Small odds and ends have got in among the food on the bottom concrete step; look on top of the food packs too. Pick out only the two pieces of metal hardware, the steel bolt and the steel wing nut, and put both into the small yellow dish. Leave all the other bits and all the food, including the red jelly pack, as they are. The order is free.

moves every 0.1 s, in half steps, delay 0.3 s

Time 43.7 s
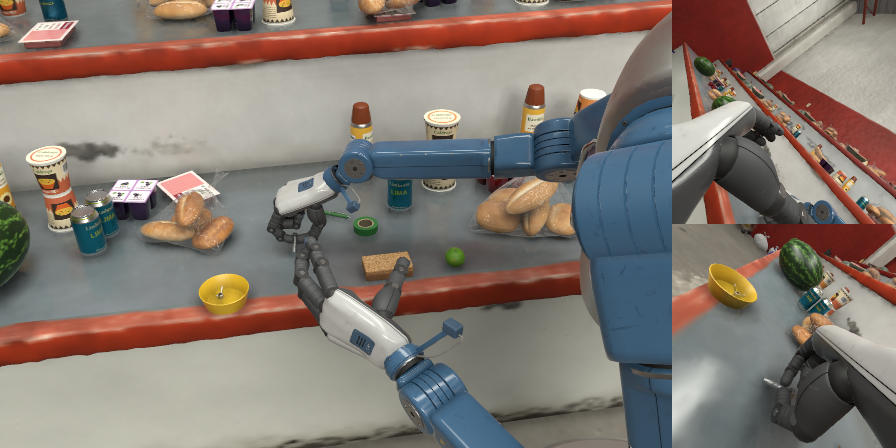C533 R466734589485598512401484500000t525553654i526577656m509561595r486558585l470557576e611663560 L503669484502486599596527501136t521515675i530352677m506351678r482350673l460353646e590689333

R501494498m500502498r499502498l500501498
hold
hold
R495482491502496501500m500501499r500502499l500501500
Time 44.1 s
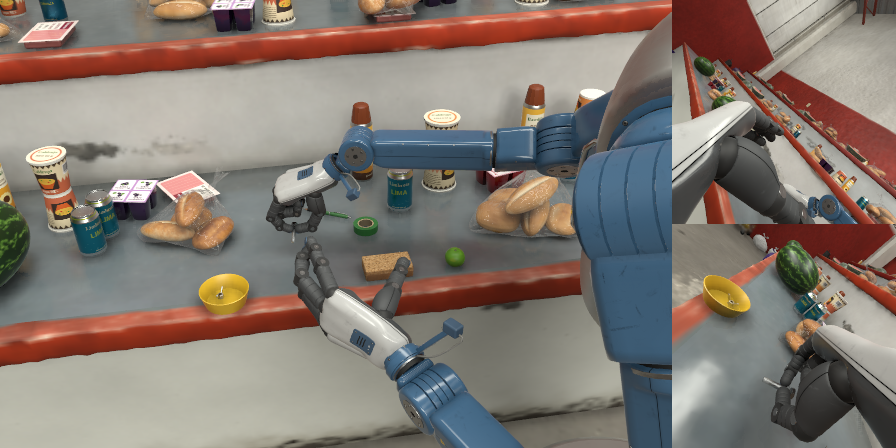C533 R466728589485598512401485500000t525554654i526577657m509562590r486559581l469558573e612661563 L503669484502486599596527501136t521515675i530352677m506351678r482350673l460353646e590689333

R484470478505492504500
R471462459509488505500
R462468442512486504500
R450472428515482507500
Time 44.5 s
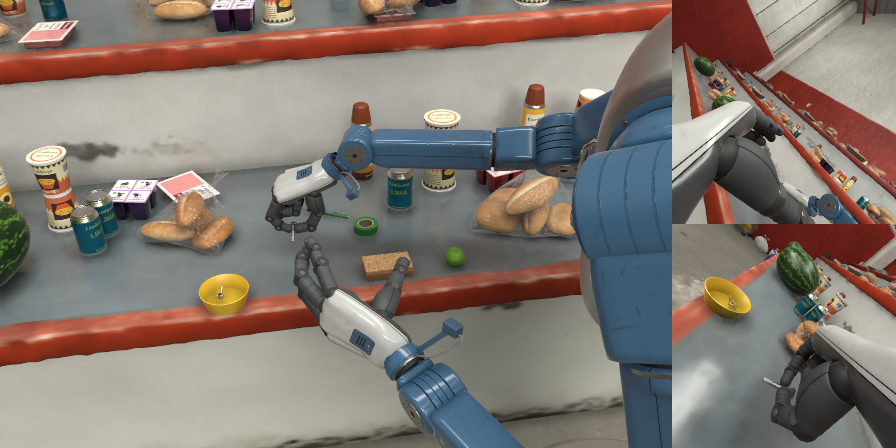C533 R465726588484598513401484498000t525554654i526577657m509564589r486561580l469559572e612661563 L503669484502486599596527501136t521515675i530352677m506351678r482350673l460353646e590689333

R442476419519478508500
R438480416521476509500
R437482412521476509500
R439488412522476507500
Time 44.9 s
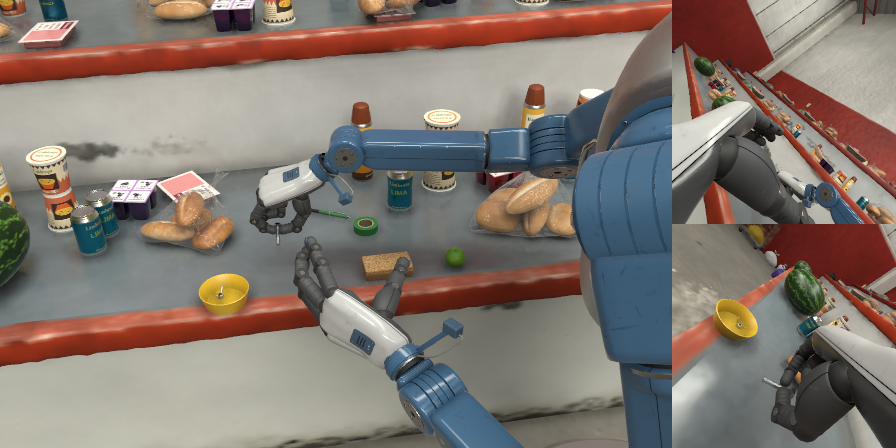C533 R456720576478596520403481486000t525554654i526577657m509564589r486561580l468560572e608661561 L503669484502486599596527501136t521515675i530352677m506351678r482350673l460353646e590689333

R438490411525476507500
R438494414523478506500e442488467
R440500418521480506500
R447508428519482505500
